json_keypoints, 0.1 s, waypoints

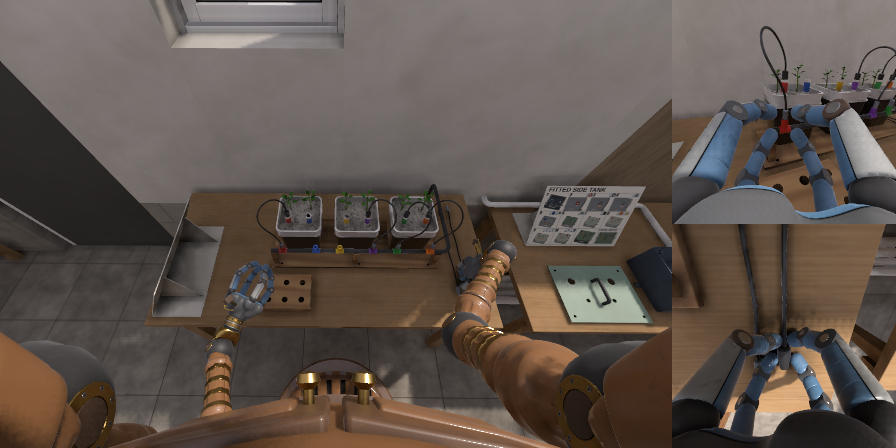R 533 -548 6, 4 0 -100, -71 -71 -3, 26, tips 0 -18 179, 20 0 179, 0 27 178, -27 0 178. L 504 266 190, 93 -35 8, -29 -60 74, 36, tips 0 28 179, 28 0 179, 0 -28 179, -28 0 179. Base. Head 0 57. Camera 103 -1 1116, 54 0 -84, 0 -100 0
{"right": {"points": [528.8, -548.3, 125.8, 549.3, -532.0, 6.5, 517.1, -564.1, 5.2], "thumb": [0.0, -17.6, 178.9], "index": [20.3, 0.1, 178.9], "middle": [-0.2, 27.5, 177.9], "ring": [-27.1, 0.3, 178.0]}, "left": {"points": [391.8, 307.7, 180.0, 495.7, 249.2, 210.9, 512.1, 283.1, 169.3], "thumb": [0.0, 27.9, 178.7], "index": [27.6, 0.0, 179.2], "middle": [0.0, -27.8, 178.7], "ring": [-27.7, 0.3, 178.8]}, "base": [0.0, 0.0, 0.000], "head": [0.000, 0.999]}

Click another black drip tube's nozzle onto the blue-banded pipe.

{"right": {"points": [527.2, -547.3, 123.5, 547.8, -532.4, 4.4, 518.0, -561.4, 2.9], "thumb": [0.0, -11.3, 179.0], "index": [14.0, 0.1, 178.9], "middle": [0.1, 28.3, 178.3], "ring": [-27.9, 0.0, 178.4]}, "left": {"points": [391.0, 307.0, 182.3, 495.2, 248.2, 211.5, 511.1, 282.5, 170.3], "thumb": [0.0, 27.8, 178.3], "index": [27.4, 0.0, 179.2], "middle": [-0.2, -28.6, 178.9], "ring": [-28.1, 0.2, 179.0]}, "base": [0.0, 0.2, 0.000], "head": [-0.007, 1.000]}
